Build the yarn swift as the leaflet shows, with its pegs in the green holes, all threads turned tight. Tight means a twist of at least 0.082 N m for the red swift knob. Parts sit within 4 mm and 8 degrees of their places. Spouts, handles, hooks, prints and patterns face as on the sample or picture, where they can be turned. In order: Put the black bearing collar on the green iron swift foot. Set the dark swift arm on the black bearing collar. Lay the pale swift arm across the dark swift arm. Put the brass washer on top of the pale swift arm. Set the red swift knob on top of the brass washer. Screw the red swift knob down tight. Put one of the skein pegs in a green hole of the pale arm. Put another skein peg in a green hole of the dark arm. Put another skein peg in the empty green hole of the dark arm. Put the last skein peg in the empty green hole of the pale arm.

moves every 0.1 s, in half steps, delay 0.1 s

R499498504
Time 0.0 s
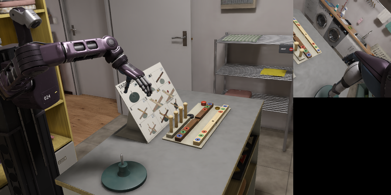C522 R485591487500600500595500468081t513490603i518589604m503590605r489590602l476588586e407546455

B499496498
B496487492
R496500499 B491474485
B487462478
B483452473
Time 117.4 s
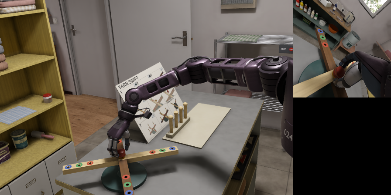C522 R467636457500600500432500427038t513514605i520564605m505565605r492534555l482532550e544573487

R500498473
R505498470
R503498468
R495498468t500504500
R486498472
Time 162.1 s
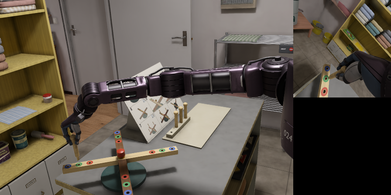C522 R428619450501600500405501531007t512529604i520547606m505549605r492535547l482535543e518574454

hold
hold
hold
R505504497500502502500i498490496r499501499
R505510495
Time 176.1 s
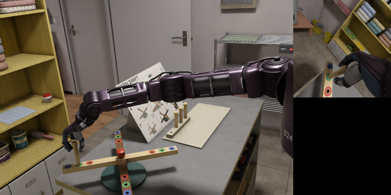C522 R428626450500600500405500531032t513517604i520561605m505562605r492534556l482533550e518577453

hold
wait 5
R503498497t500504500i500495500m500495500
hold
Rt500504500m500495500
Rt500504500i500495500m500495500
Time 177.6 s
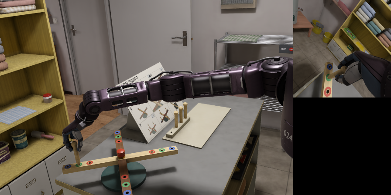C522 R428626450500600500405500531015t513524604i520551605m505551605r492534556l483533550e518576453

Rt500504500i500495500m500494500
Rt500504499i500498499m500498499r500500499l500500499
Rt500510497i499496498m500496497r500500498l500500498
Rt501516494i498494497m499494496r500500497
Rl500500498
Rt501515495i498492497m499492496r500500498l500500498
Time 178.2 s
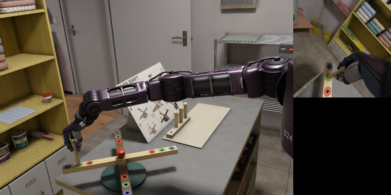C522 R428626450500600500405500531009t513527604i520548605m505548605r492534554l482533549e518576453

Rr500500498
R505496497r500500498l500500498
R508496493
Rm500493497r500500498l500501498
hold
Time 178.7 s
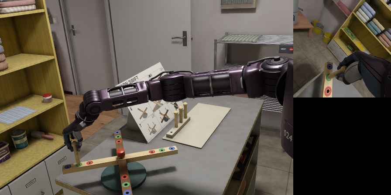C522 R429626449500600500405500531008t513527604i520548605m504548605r492534551l482533546e518576454

Rr499500498l500501498
hold
Rr500501498l500501498
R502500498t502518493i498490496m500491495
R502508498t502521492i498488496m500489495
R502514498500500498500r500501499
R500518498501500496500
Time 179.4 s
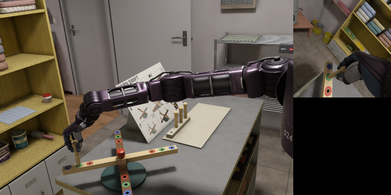C522 R429627449500600500405500532008t513528604i520548605m505547605r492535548l482535543e518577454

R501518496i498489495
R501520496501500496500
R502524498
R500528498501500494500
R500530500
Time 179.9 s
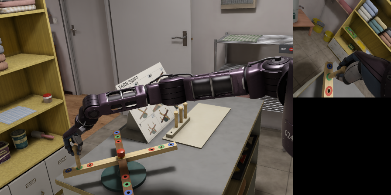C522 R428630449502600500405502531007t513527604i520547605m505547605r492536547l482535543e516578449

R500530498503500497500
R502526498503500497500
R502520498
Rt504522491i497488495m500493496
Rm500495497
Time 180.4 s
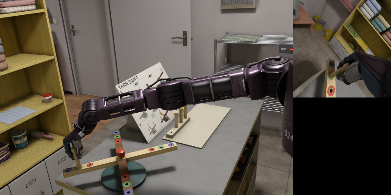C522 R428634449505600501405504531005t511528604i520548605m505543604r492536547l482535543e515579444

R502502498500500500500
R502488498499500504500t507520492i497485494m500499500
R506476499499500506500m500501501
R508468500498500508500
R508466500498500508500t507519492i495484493
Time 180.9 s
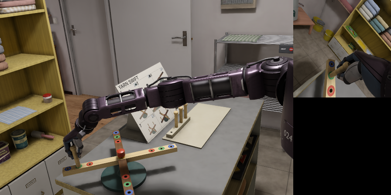C522 R428632449503600501405502532002t510530603i522549606m505541603r492536547l482535543e516579448

hold
R501488496
Rt503516493i501489496m500495497
Rt502512495i502493498
Rt500497503i503501502m500499502r500498508l500498507
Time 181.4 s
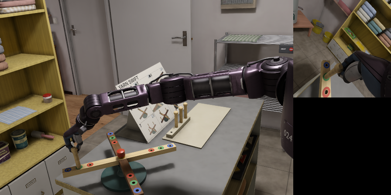C522 R428629449500600500405500531000t513537601i518543604m505542603r492536547l482535543e518578453

Ri501499501
Rt499499503
Rt499503501i500498500
Rt500507498i499496499m500496498
Rt501511496i498494498m499495497r500500497l501500498
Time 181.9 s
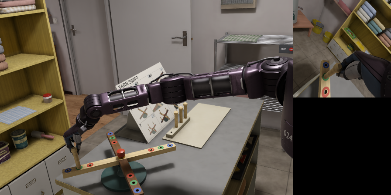C522 R429629449500600500405500531000t513535605i520543606m505542605r492534555l482533550e518578453

Rt500503498i499497499m500498499
Rt500503498i499497499
Rt500503499l500500499
Rt500500499i500501500m500503500
Rt500492501i502510501m500511501r500500501l500500501
Rt500486500i500516500m501516500r500500502
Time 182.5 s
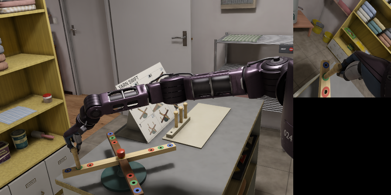C522 R429629449500600500405500531000t513535604i520542605m505542605r492534552l482533547e518578453

Rt499486501i500515500m500515500
Rr500500502l500500501
Rl500500501
Rt500498500l500500501
Rl500500501
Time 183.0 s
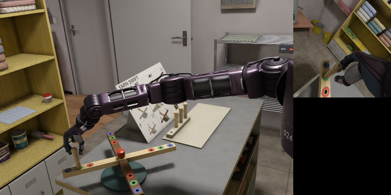C522 R429629449500600500405500531026t512520605i520559606m505559605r492533555l482533549e518578453

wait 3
R504478499t500498500i500502500m500502500
R506458499e504474517
R516438510500498502500
R531436525
R555456547500496500500
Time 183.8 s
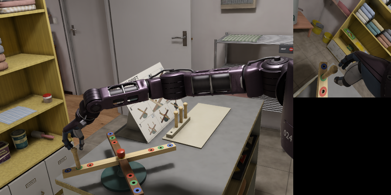C522 R430622450500600500405500531031t512518605i520561606m505561605r492533555l482533550e519574457

R577482566500494500500
R589500577500492500500
R592502582500492500500
R591504580498492498500
R591504578498494498500
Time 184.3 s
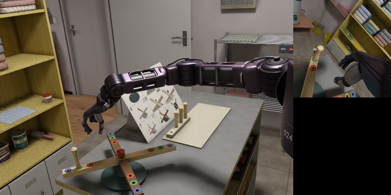C522 R447617466499600500404499526031t512518605i520561606m505561605r492533555l482533550e535572479

R591504578500494500500
R591504578500492500500
R591504580500492498500
R591504580500494498500
R589506577500494500500
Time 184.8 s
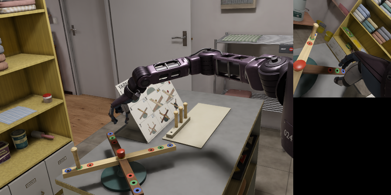C522 R469619485499600500402499520031t512518605i520561606m505561605r492533555l482533550e558568495

R589506577500492500500
R589504579500492500500
R589504579500494498500e575472513
R589504579500494498500
R589506577500494500500
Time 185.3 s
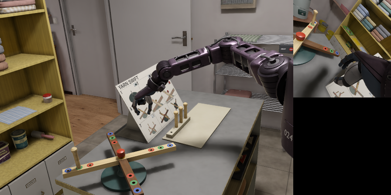C522 R490620505499600500401499515031t512518605i520561606m505561605r492533555l482533550e579560500

R587506577500492500500
R587506577500492500500
R582508573
R577514568500494498500
R571520561500494498500
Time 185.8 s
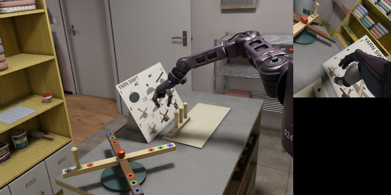C522 R512622525499600500400499510031t512518605i520561606m505561605r492533555l482533550e594556500

R560528552500494498500
R541534536500496500500
R522536519
R509528506
R502516498
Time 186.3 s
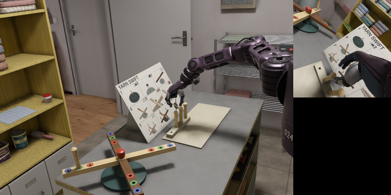C522 R525629536499600499400499506031t512518605i520561606m505561605r492533555l482533550e599562500

hold
hold
hold
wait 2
R497500497
R495500495
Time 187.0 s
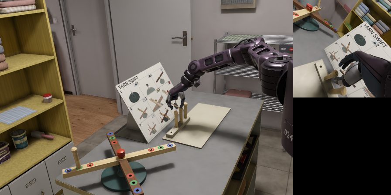C522 R525631537500600500400500506031t512518605i520561606m505561605r492533555l482533550e598563500

hold
hold
R498498498
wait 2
R498510498
R498524498500500498500
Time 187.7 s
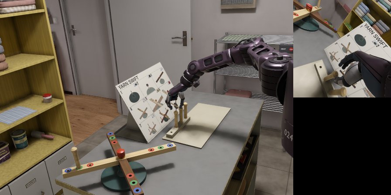C522 R525632536500600500400500506031t512518605i520561606m505561605r492533555l482533550e598563500

R498538500
R498544498
R498542498
R499536496
R499524496
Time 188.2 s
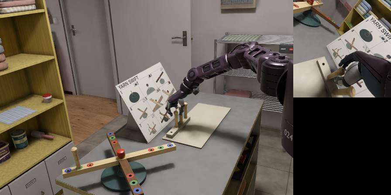C522 R524641537500600500400500506031t512518605i520561606m505561605r492533555l482533550e595567501

hold
hold
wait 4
Rt500507500i499494500m500495500
R500498498
Ri500494500m500495500
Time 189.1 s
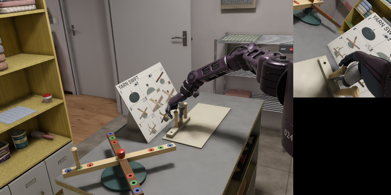C522 R524644537500600500400500506029t512519605i520560606m505560605r492533555l482533550e593568501

Rt500505500i500494500m500495500
Rt500505500i500494500m500495500
Rt500505500i500493500m500495500
Rt500505500i500493500m500495500
Rt500501499i500498499m500495500
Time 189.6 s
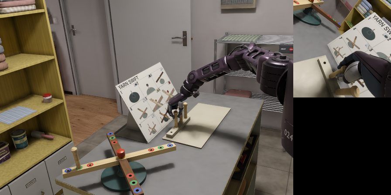C522 R524644537500600500400500506012t512527605i520551606m505552605r492533555l482533550e593568501

Rt501506498i499497498m500498499
Rt502512496i499495498m500497498r500501498l500500499
Rt502518494i499493498m499495497r500500497l500500498
Ri498492497m499494497l501500498
Rm499492497r500500498l501500498
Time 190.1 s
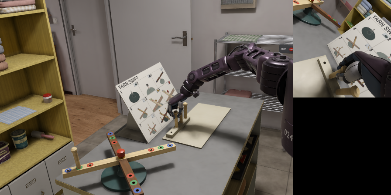C522 R524644537500600500400500506008t513529604i520548606m505551605r492534553l482533549e593568501

Ri498492497m500492496r500500498l501500498
Rr500500498
hold
Rm500493497r500500498l500500498
R498496498
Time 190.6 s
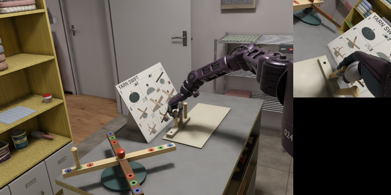C522 R524644537500600500400500506007t512530604i520548605m505551605r492534551l483533546e593568501

R498482498
R499466496r499501498l500501498
R499448494
R498436489
R487426464
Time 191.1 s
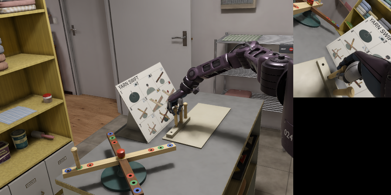C522 R524638537500600500400500506007t512530604i520548605m505551605r492534548l482534544e595566501

R475424437
R465434408r500501500l500501499
R460452395
R457470388
R456480386e480468498
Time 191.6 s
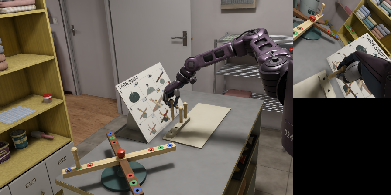C522 R519622521501600501400501506007t512530604i520548605m505551605r492535547l482535543e599553499

R454486383r500501499e473484500
R454486383e467500503
R454488383e466510505
R456488384500500500500e457524507
R456488384
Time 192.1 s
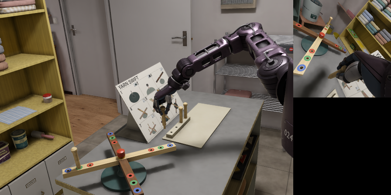C522 R508618494501600500400501506007t512530604i520548605m505551605r492536547l482535542e593549500

R456486386
R456488386
R456488386
R456488386
R456488384
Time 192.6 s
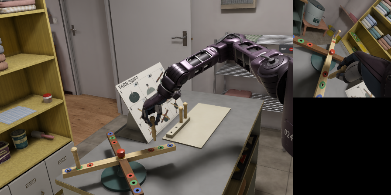C522 R497615466501600500400501506007t512530604i520548605m505551605r492536547l482535542e577559500

R458488384
R458488386
R461492391
R462496395e404526444
R464504404e416510445
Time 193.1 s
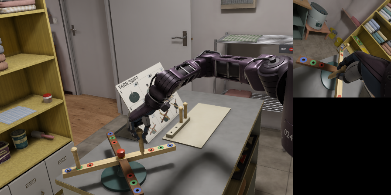C522 R487613439501600500400501506007t512530604i520548605m505551605r492536547l482535542e551572491

R468512415500500502500e428498447
R479526438e451498461
R490534463e474500478
R497528485e492500492
R501516496e498494500
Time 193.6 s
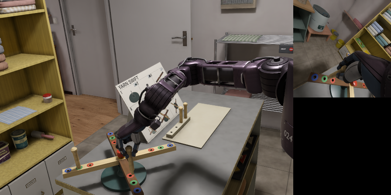C522 R480617421501600500400500506007t512530604i520548605m505551605r492536547l482535542e536573480

Re502496502
hold
hold
hold
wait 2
R502500498t501514495m500492496
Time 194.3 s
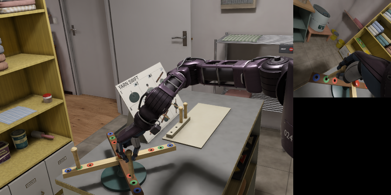C522 R479619421500600500400500506007t512530604i520548605m505551605r492536547l482535542e535572480

R504500499
hold
hold
hold
R504506499
R507512497502500502500e503496505
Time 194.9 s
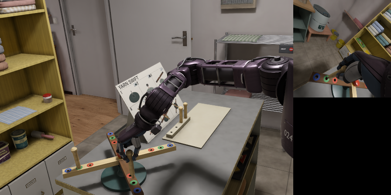C522 R480619421500600500400500506008t512530604i520548605m506551605r492536547l482535542e535572480

R507516497501500504500e502494502
R505514497e502496502
hold
hold
R502500498
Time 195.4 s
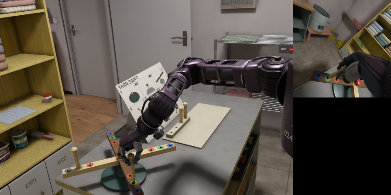C522 R481623421498600500400498506008t512530604i520548605m506551605r492536547l482535542e536572480

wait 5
R500504498
R498508498
R500512498502500500500
R501514496503500503500
R503516495505500503500
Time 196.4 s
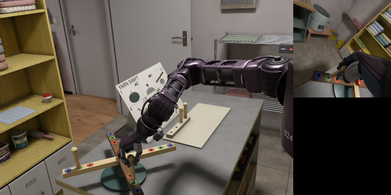C522 R480624421498600501400498506008t512530604i520548605m506551605r492536547l482535542e535573480

R504514493505500503500
R504514493506500501500
R504514493506500501500
hold
hold
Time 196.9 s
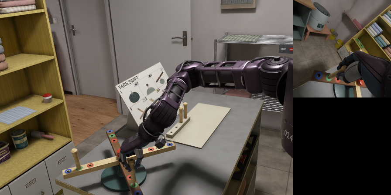C522 R481627419496600505400496505007t512529604i520548605m506551605r492536547l482535542e534575478

hold
R500512500t503520492i498490496m499490495
R500520500t503521491i497489496m499489495
R500526500t503522491
R500528500m500488495
